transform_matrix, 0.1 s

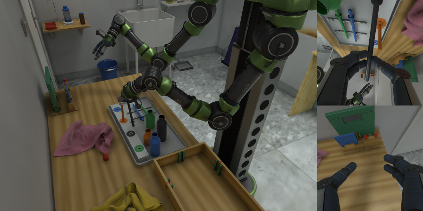R 576 -561 246, 69 -12 -71, -17 -99 0, 56, tips 0 -37 145, 12 36 147, -12 36 147. L 536 -131 174, 0 -65 -76, 100 1 -1, 3, tips 0 9 144, 12 -11 146, -12 -11 147. Base. Camera 790 755 786, -35 -74 -58, -90 43 0
right matrix: 0.699 -0.171 0.694 0.576 -0.122 -0.985 -0.120 -0.561 0.704 0.000 -0.710 0.246; gripper: 0.056; thumb: 0.000 -0.037 0.145; index: 0.012 0.036 0.147; middle: -0.012 0.036 0.147
left matrix: -0.015 1.000 -0.004 0.536 0.762 0.008 -0.648 -0.131 -0.648 -0.013 -0.762 0.174; gripper: 0.003; thumb: 0.000 0.009 0.144; index: 0.012 -0.011 0.146; middle: -0.012 -0.011 0.147
base: 0.000 0.000 0.000

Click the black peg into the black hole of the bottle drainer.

right matrix: 0.700 -0.172 0.693 0.576 -0.121 -0.985 -0.122 -0.561 0.704 0.001 -0.710 0.246; gripper: 0.057; thumb: 0.000 -0.037 0.146; index: 0.012 0.037 0.147; middle: -0.012 0.037 0.147
left matrix: -0.017 1.000 -0.007 0.550 0.547 0.004 -0.837 -0.082 -0.837 -0.018 -0.547 0.185; gripper: 0.000; thumb: 0.000 -0.019 0.126; index: 0.012 0.015 0.132; middle: -0.012 0.015 0.133
